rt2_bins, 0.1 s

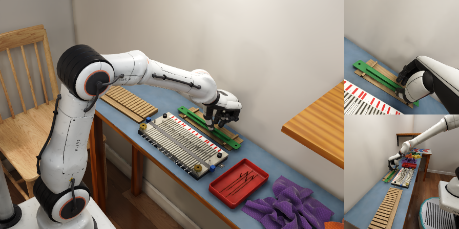R 678 34 49, 8 1 -100, 99 9 8, 16, tips 21 47 176, 34 85 178, 9 85 178, -14 57 94, -30 55 85. Base. Camera -182 -648 936, 53 57 -62, 77 -63 8

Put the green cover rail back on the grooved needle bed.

0 129 128 125 128 128 128 225 128 128 128 128 128 128 128 128 128 128 128 128 128 128 128 128 128 128
